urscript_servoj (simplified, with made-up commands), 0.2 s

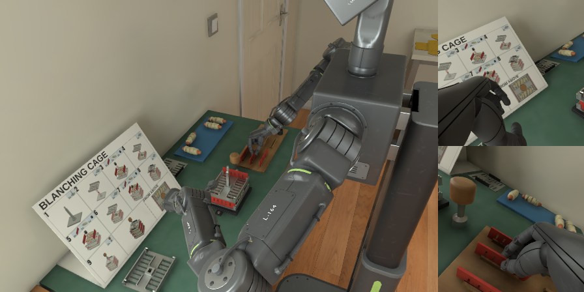R joints 51 72 -100 120 3 -37 100, 393 -239 36, 0 25 -97, 100 -1 0, 0, tips 13 34 105, 20 46 106, 5 47 105, -8 33 54, -18 33 49. L joints 29 71 -59 123 34 -32 62, 448 202 132, 7 -36 -93, -97 18 -14, 19, tips 14 -18 91, 14 -61 92, 5 -37 62, -8 -34 55, -18 -33 50. Torso joints 848. Base. Camera 15 759 855, 38 -71 -59, -90 -44 -5
right: servoj([0.8830, 1.2510, -1.7527, 2.0971, 0.0585, -0.6409, 1.7490])
right: rq_move(255)
right: set_thumb([0.013, 0.034, 0.105])
right: set_index([0.020, 0.046, 0.106])
right: set_middle([0.005, 0.047, 0.105])
right: set_ring([-0.008, 0.033, 0.054])
right: set_little([-0.018, 0.033, 0.049])
left: servoj([0.5132, 1.2460, -1.0273, 2.1485, 0.5906, -0.5619, 1.0860])
left: rq_move(196)
left: set_thumb([0.014, -0.018, 0.091])
left: set_index([0.014, -0.061, 0.092])
left: set_middle([0.005, -0.037, 0.062])
left: set_ring([-0.008, -0.034, 0.055])
left: set_little([-0.018, -0.033, 0.050])
set_torso([0.848])
set_base([0.000, 0.000, 0.0000])

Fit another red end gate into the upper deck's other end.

right: servoj([0.9529, 1.2897, -1.7735, 2.1553, 0.1462, -0.6392, 1.6620])
right: set_thumb([0.013, 0.043, 0.102])
right: set_index([0.019, 0.041, 0.104])
right: set_middle([0.005, 0.043, 0.103])
right: set_ring([-0.008, 0.033, 0.052])
right: set_little([-0.018, 0.033, 0.047])
left: servoj([0.5116, 1.2453, -1.0275, 2.1472, 0.5885, -0.5604, 1.0865])
left: set_little([-0.018, -0.033, 0.049])
